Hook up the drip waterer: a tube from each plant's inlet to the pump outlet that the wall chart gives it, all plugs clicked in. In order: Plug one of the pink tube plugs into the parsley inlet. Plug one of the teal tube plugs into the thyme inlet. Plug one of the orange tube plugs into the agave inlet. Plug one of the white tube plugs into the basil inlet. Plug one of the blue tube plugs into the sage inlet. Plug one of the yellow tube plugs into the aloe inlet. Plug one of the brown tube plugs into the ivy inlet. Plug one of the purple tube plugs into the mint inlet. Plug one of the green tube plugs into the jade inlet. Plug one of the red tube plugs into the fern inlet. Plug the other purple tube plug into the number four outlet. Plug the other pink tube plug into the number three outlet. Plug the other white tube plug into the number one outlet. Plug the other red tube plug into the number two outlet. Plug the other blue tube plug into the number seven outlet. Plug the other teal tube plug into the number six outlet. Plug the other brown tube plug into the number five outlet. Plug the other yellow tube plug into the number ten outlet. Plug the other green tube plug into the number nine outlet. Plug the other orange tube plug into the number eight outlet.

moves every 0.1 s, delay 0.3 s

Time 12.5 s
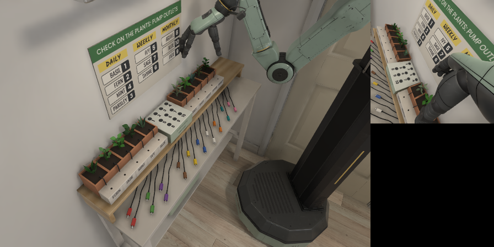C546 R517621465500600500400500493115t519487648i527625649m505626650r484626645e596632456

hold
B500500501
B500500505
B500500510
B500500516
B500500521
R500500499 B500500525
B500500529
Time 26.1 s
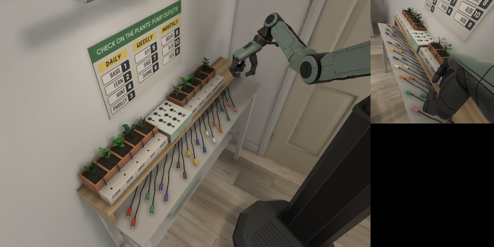C546 R569666491502598478401500489013t522533629i523579631m508552590r487548580e615613426

hold
R500502499
R500507500e500507499
R500512500e500514499
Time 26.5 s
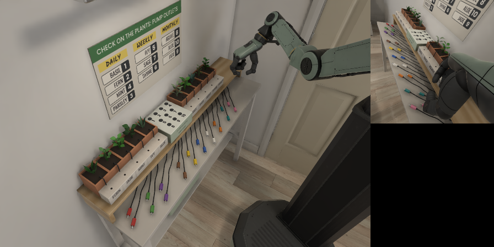C546 R570666492502598479401500489013t522533629i523579631m508552590r487548580e615611429

R500516499e500519499
R500521500e500520499
R500526500e500521500
R500526500e500522500
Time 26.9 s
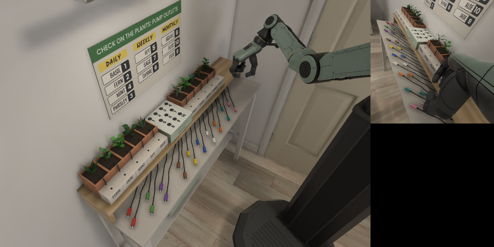C546 R570670492502598479401500489013t522533629i523579631m508552590r487548580e615614428

R500523500e500522499
R500521500e500522499
R500520500e500522499
R500521500e500522499
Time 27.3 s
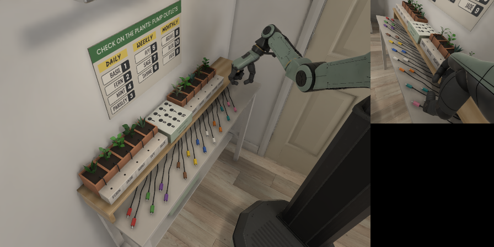C546 R570681492502598479401500489013t522533629i523579631m508552590r487548580e615623428

R500523500e500522499
R500522500e500522499
R500521500e500522499
R500520500e500522499
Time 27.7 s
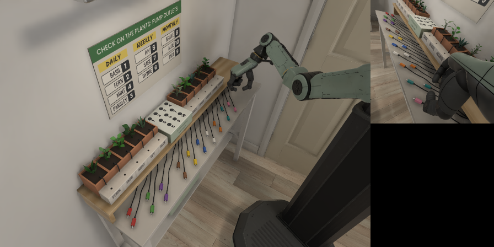C546 R570691492502598479401500489013t522533629i523579631m508552590r487548580e615633428

R500521500e500522499
R500521500e500522499
R500522500e500522499
R500522500e500522499
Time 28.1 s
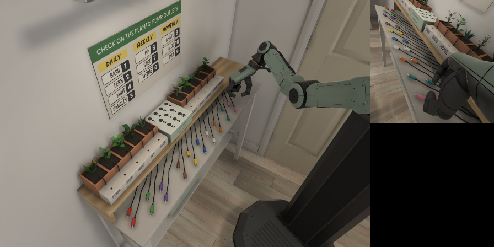C546 R570700492502598479401500489013t522533629i523579631m508552590r487548580e615643428

R500521500e500522499
R500518500e500522499
R500513500e500520499
R500508499e500512499
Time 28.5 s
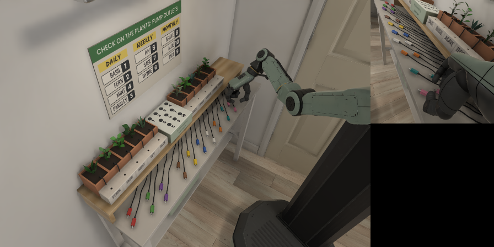C546 R570710492502598479401500489013t522533629i523579631m508552590r487548580e615653428

hold
hold
hold
hold
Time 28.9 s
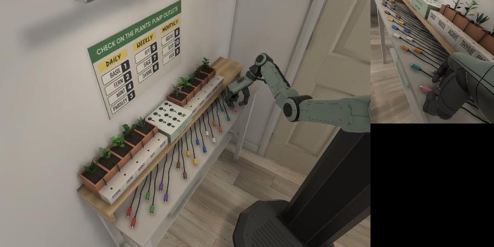C546 R570715492502598479401500489013t522533629i523579631m508552590r487548580e615661428

R500502500
R499505500
R498509500
R498511500
R499512500
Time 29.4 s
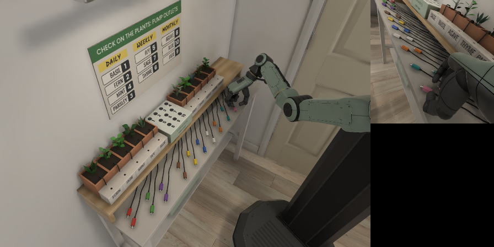C546 R570715492502598479401500489013t522533629i523579631m508552590r487548580e615661428

R499512500t500502500i500498500
R499509500t500505500i500494500
R500505500
R500503500i501494500
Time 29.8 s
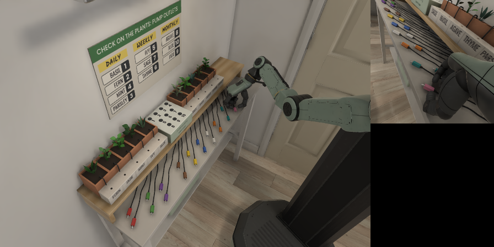C546 R569720492502598479401500489013t522533629i523579631m508552590r487548580e615660429

Ri501494500
Rt500501500i501495500
Rt500502500i500494500
Rt500501499i500497498m500500499r500500499
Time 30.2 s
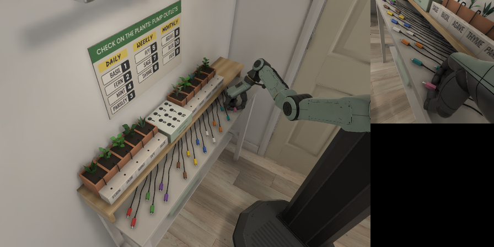C546 R569722492502598479401500489006t522538629i524573631m508552590r487548580e614660429

Rt501508496i502491495m500500497r500500497
R501501500t502514493i503487491m500499496r500500496
R500499500t501511495i502490494m500500496r500500496
R500495500501500500500t501511496i501490495m500500496r500500496
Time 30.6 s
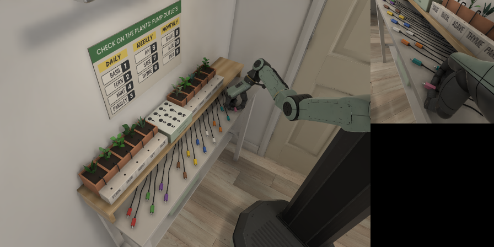C546 R569722492502598479401500489003t522539629i524568631m508552590r487548580e614660429

R500490499503500500500t501510497m500500496r500500497
R500483499507499502500t501510496m500500496r500500497
R500479499511498503500i502489494m500500496r500501497
R499476499514498504500t501511495m500500496r500501497
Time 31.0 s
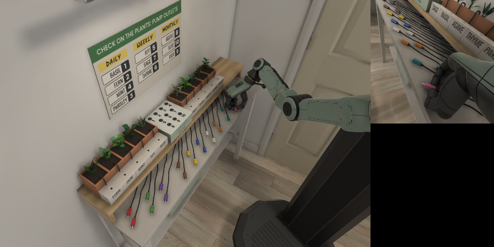C546 R569722492502598480401500489000t522540627i525567630m508552585r487549575e614660428

R498475498516498505500t502513494i503487493m500501497r500501497
R497474499519497506500i503486493r500501498
R495472500521497506500t502514493i501486492r500501499
R493471502522497507500t502515493i499486492
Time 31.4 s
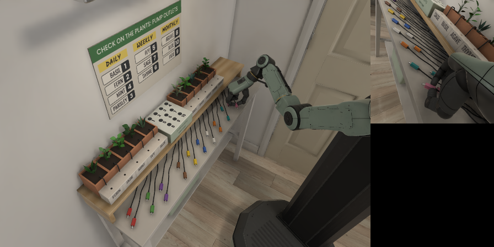C546 R568713493498600496401498487000t522541628i525567630m508552579r487549571e616668421

R491472504522497507500t502516492i501485491
R489474506522497507500
R487475508523497507500t503516492i504484490
R486477509523497507500
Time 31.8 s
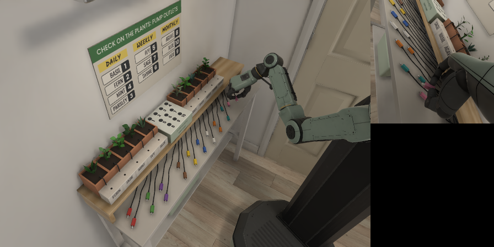C546 R566700494488596527402493481000t522541628i526566631m508553578r487551569e618676411

R485479510523496507500t503517491i504483489m500501499r500501499
R483482512524496507500
R482484515524497507500t503518490i504482488m500500499
R482487516523498507500
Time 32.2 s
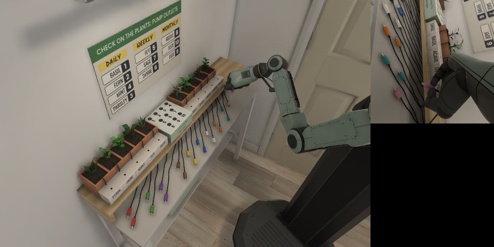C546 R560688499478580556404491474000t522541628i525566631m508553578r487551569e618681404

R483490517522497507500
R483494518522497506500
R485499520520497506500
R488502518517498505500
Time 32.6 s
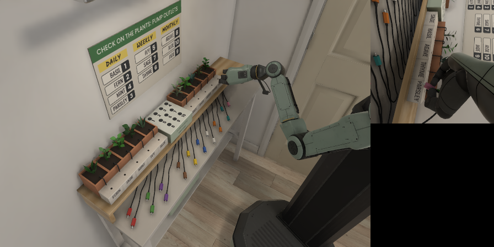C546 R552680506467553579406492467000t523541628i525566631m508554577r487552568e618684399

R493503513512499504500
R497503507507499503500
Rt502517492i503483489m500501499r500500499
R500500501501500500500t502513494i503487491m500501498r500501498
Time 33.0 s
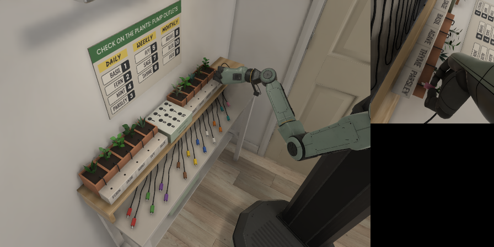C546 R545677515461525588408495461000t523541628i525566631m508554577r487552568e617684398

Rt501508496i501491494
Rt501508497
hold
R500501499m500500501r500499501
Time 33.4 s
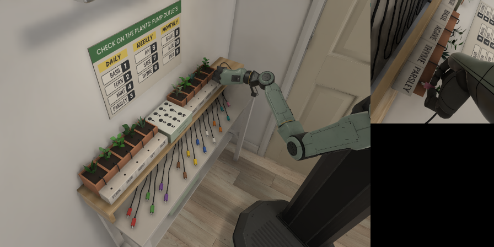C546 R544678517459518590409495459000t523541628i525566631m508554576r487552567e617683399

R500503499
R500505500501500500500
R500506500
R500506500
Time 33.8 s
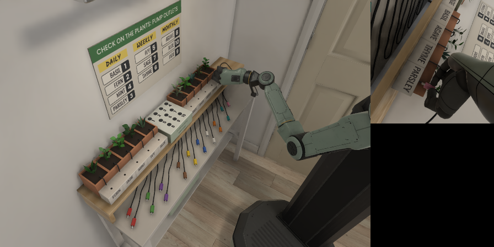C546 R544678517459518590409495460000t523541628i525566631m508555575r487552566e617683399

R500506500
R500506499
R500506500t501510496i502489494
R500506500t502512494i503487492
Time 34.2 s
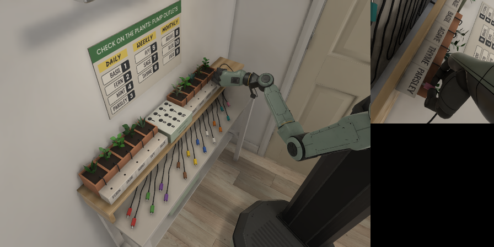C546 R544680517459517590409495459001t523541629i525566631m508555576r487551567e617684398

Rt502514493i503486491
Rt503516492i504484489
Rt503517491i503482488
Rt504518491
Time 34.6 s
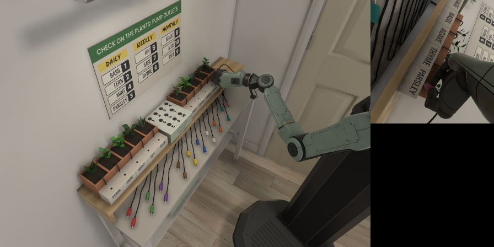C546 R544681517459517590409495459000t522541629i525566631m508555576r487551567e617684398

R500503501499500499500
hold
R499504501499500498500
R499505501498500497500
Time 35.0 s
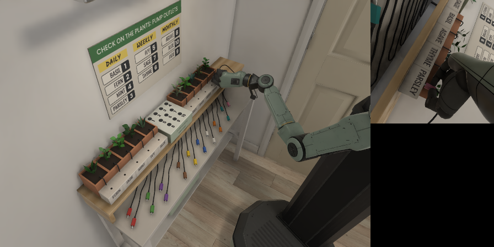C546 R544681517459517590409495459000t521541628i525566631m508555576r487551567e617684398

R499507501
R499508501
R500509500
R500511500
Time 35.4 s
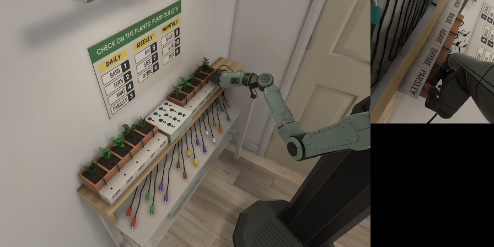C546 R544682517460520589409497460000t521541628i525566631m508555576r487551567e617684398

R500511501
R500511501499500499500
hold
hold
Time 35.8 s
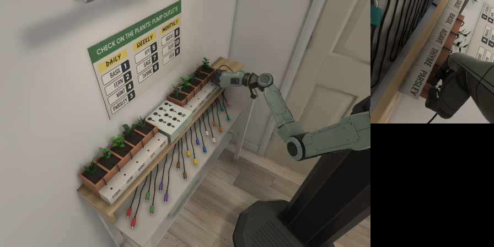C546 R543682517460520589409497460000t521542628i525566632m508555576r487551567e617683398

R500505501
R500502501
R500499501
R500496501
hold
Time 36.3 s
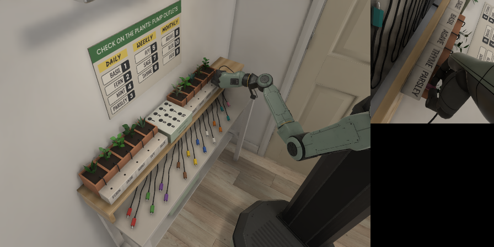C546 R543683517460521589409497460000t521542628i525566632m508555576r487551567e617684398

hold
R500497500
hold
R500498500
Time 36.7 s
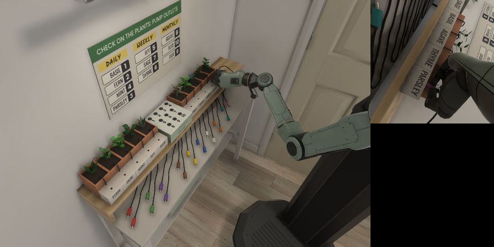C546 R543683517460521589408498460000t522541628i525566631m508555576r487551567e617684399

R500501500
R500505500
R500507500
R500508500t503512494i503487491
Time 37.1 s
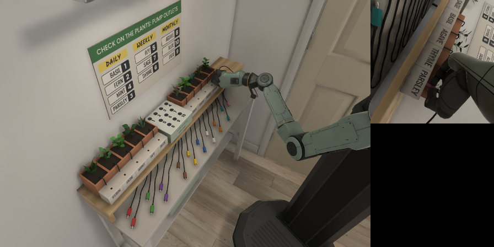C546 R543683517460521589408498460000t522541628i525566631m508555576r487551567e617684398

R500506500t501504498i501495497
R500503500t501500500i500500501
R500502501t501499500i500501500
Rt501499500i500501500
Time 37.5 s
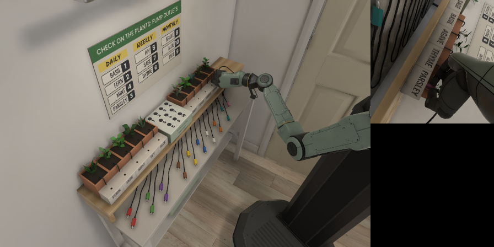C546 R543683517460520589408497460000t522541628i525566631m508555576r487551567e617683398

R500502500t501498500i500501500
R500501499t500496500i499503500
R501500497t500495500i499507499m500499504r500499504
R503499494t499500500i500505499m500499506r500498506
R506497489499500500500t500498500i500505499m500498509r500497507
